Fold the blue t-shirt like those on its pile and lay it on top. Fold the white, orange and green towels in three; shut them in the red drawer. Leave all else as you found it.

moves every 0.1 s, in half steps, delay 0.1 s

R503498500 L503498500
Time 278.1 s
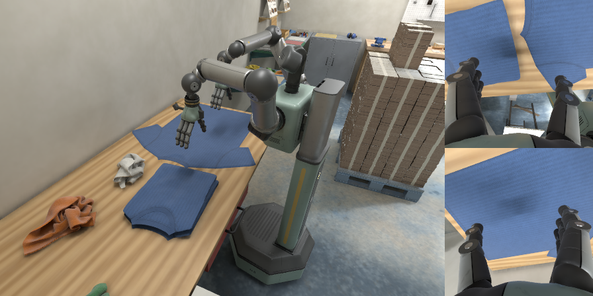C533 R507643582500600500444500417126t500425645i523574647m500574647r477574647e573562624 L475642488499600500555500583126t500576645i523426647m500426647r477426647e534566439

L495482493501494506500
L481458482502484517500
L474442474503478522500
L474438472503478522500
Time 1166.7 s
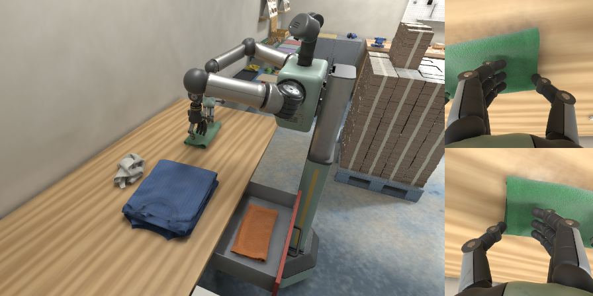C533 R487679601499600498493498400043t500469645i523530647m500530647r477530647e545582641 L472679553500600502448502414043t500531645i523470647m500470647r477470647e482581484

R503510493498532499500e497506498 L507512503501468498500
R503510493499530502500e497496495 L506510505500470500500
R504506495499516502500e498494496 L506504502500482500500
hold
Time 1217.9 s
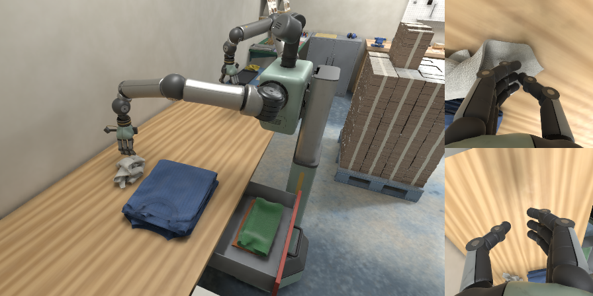C533 R515638624500600500584500446028t500476644i523522646m500522647r477522647e581551656 L395677506500600496503504600000t500506645i523495646m500492648r477496647e462585479

L504498498i500501500
Lt500497499m500505499r500501500
Lt500497499m500505498
L503498500500498500500
L500500503499490502500t500500499i500498500m500503498r500498500
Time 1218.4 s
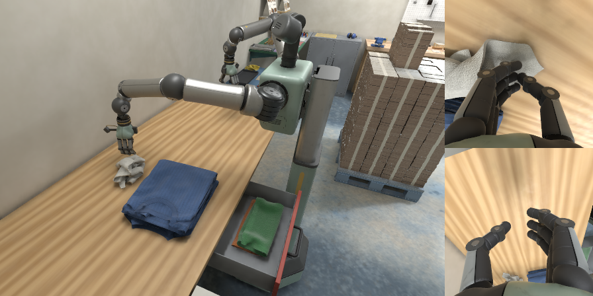C533 R515638624500600500584500446028t500476644i523522646m500522647r477522647e581551656 L395677506500600496502504600000t500506645i523496646m500492648r477497646e462585479

L496504505499484502500t500502500m500502499r500497501
L496504505499482502500t500507500i500494500m500498499r500492500
L496502505499482502500t500503500i500497500m500501499r500496500
L498502506499482504500t500505500i500495500m500497499r500494500
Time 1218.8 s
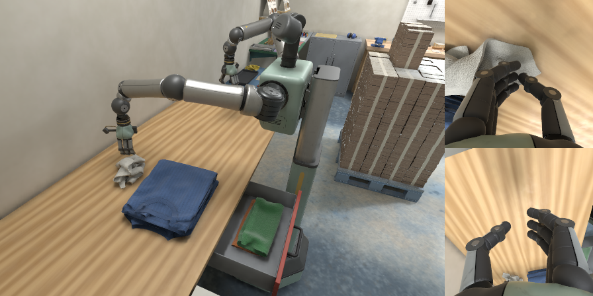C533 R515638624500600500584500446028t500476644i523522646m500522647r477522647e581551656 L394678507499600495490505599000t500509645i523493646m500491647r477493646e462587482

L498504506499482504500t500502501i500498501m500499500r500498501
L496502505499482502500t500505500i500495500m500495500r500495500
L495502506499480502500t500503500i500497500m500498500r500498500
L495502506499480502500t500506500i500495500m500495500r500495500
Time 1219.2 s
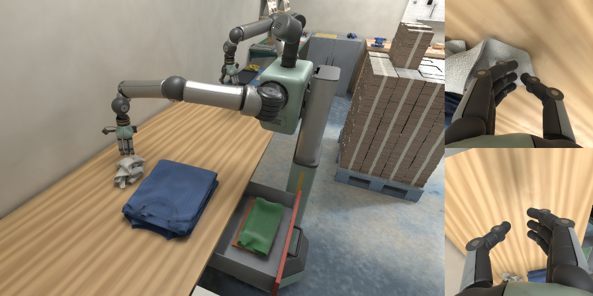C533 R515638624500600500584500446028t500476644i523522646m500522647r477522647e581551656 L392679509498600494476505597006t500513645i523489646m500489647r477489647e462589486

L498504506499482502500t500502500i500498500m500498500r500498500
L499504504498482503500t500504500i500496500m500495500r500495500
L498502503498482503500t500502500i500498500m500498500r500498500
L499502504499482502500t500505500i500495500m500495500r500495500
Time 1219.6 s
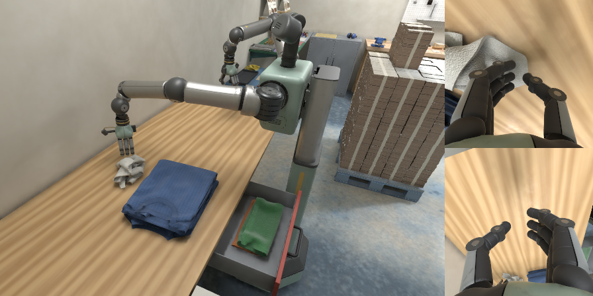C533 R515638624500600500584500446028t500476644i523522646m500522647r477522647e581551656 L390680510498600493462506592014t500516645i523485646m500485646r477485646e462593491

L499504504499482502500t500502500i500498500m500498500r500498500
L498504503498480503500t500505500i500495500m500495500r500495500e508522535
L499502504498484503500t500507500i500493500m500493500r500493500
L502500501500492503500t500509500i500491500m500491500r500491500
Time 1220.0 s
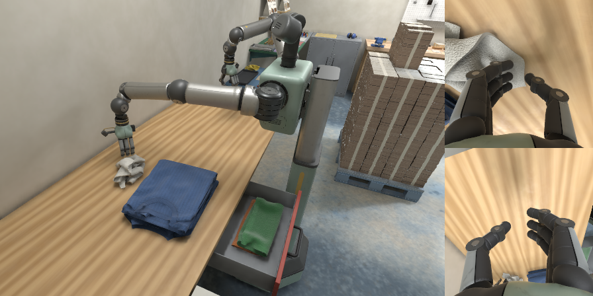C533 R515638624500600500584500446028t500476644i523522646m500522647r477522647e581551656 L389681512497600491450507586022t500520645i523481646m500481647r477481647e463597499

hold
hold
hold
hold
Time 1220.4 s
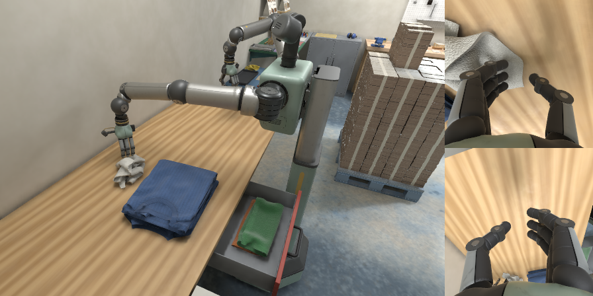C533 R515638624500600500584500446028t500476644i523522646m500522647r477522647e581551656 L388681512497600491448506585037t500528645i523473646m500473647r477473647e464598500

hold
L508496496
L509496495
hold
hold
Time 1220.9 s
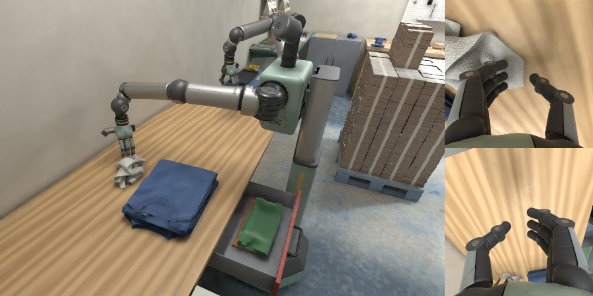C533 R515638624500600500584500446028t500476644i523522646m500522647r477522647e581551656 L389681512497600491448506585038t500528645i523473646m500473647r477473647e463597499

hold
L508508499
L510518500
L510522500e499514502
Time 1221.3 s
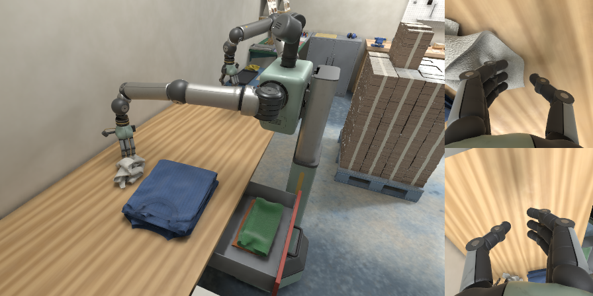C533 R515638624500600500584500446028t500476644i523522646m500522647r477522647e581551656 L389682512497600491448506585038t500528645i523473646m500473647r477473647e463597498

L510520500e501510498
L510522500e499512502
L510520500e501516506
L507510501e502512507
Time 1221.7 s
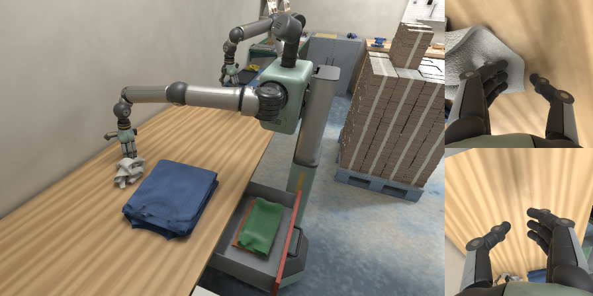C533 R515638624500600500584500446028t500476644i523522646m500522647r477522647e581551656 L390688512497600491448506585038t500528645i523473646m500473647r477473647e463599497

L506502499e501506506
Le501506506
Lt500501500
hold
L507502498t500498500i500503500m500503500r500503500
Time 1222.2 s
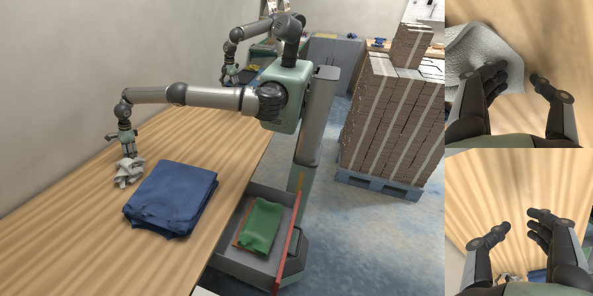C533 R515638624500600500584500446028t500476644i523522646m500522647r477522647e581551656 L390688513497600491448506585038t500528645i523473646m500473647r477473646e463599497

L507500495t500496499i500501500m500502500r500501500
L508500493t500493498i500503499m500503499r500503499
L508500493t500488497i500505499m500505499r500505499
L508500493t500491498i500504499
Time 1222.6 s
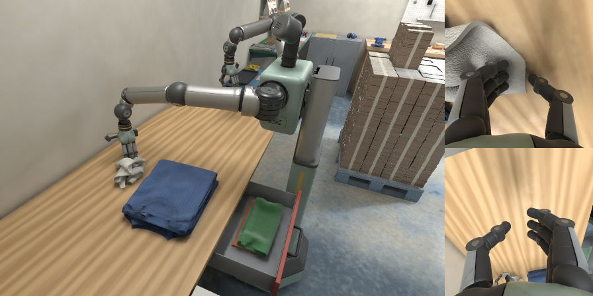C533 R515638624500600500584500446028t500476644i523522646m500522647r477522647e581551656 L390688512497600491448506585031t500524644i523475646m500475646r477475646e463599496

L508500493t500502502i500499501m500500501r500499501
L508500493t500502502i500501501m500502501r500501501
L508500493t500501502i500503501m500503501r500502501
L506500492t500497501m500504500
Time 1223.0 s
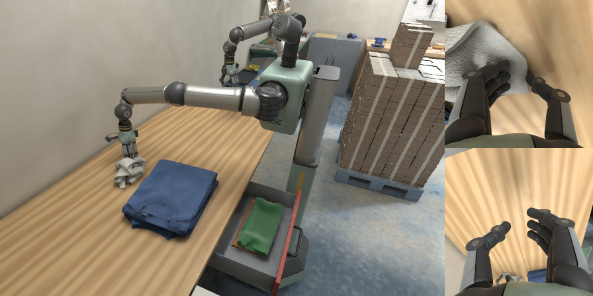C533 R515638624500600500584500446028t500476644i523522646m500522647r477522647e581551656 L391688511497600491448506585025t500521644i523477646m500478646r477479645e462597493

L506500492t500496500i500505500m500505500r500503501
L508500493t500495500i500505500m500505500r500503501
L508500493t500495500i500505500m500505500r500503501
L506500492i500505500m500505500r500503501
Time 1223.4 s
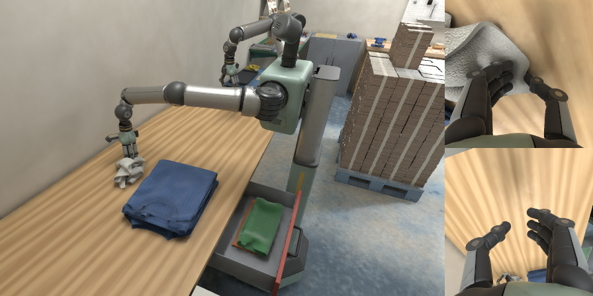C533 R515638624500600500584500446028t500476644i523522646m500522647r477522647e581551656 L392688510497600491448506585016t500517645i523483647m500484647r477483646e462596491

L506500492t500496500i500505500m500505500r500503501
Li500505500r500503501
Lt500499500i500501500m500501500r500499501
Lt500494498i500503499m500503499r500501500
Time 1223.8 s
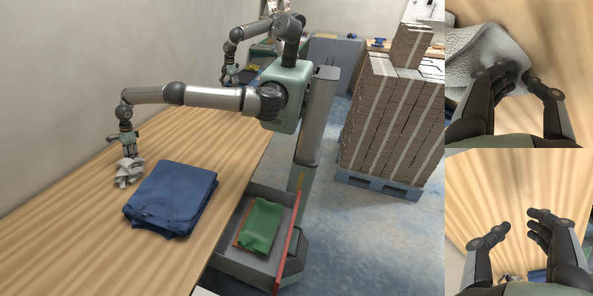C533 R515638624500600500584500446028t500476644i523522646m500522647r477522647e581551656 L393688509497600491448506585007t500513645i523488647m500489647r477488646e461595488

L502502497t500489496i500505498m500505498r500504499
Lt500487495i500506498m500507498r500505498
Lm500506498r500505498
Li500504499r500504499
L504500498t500491496m500507498
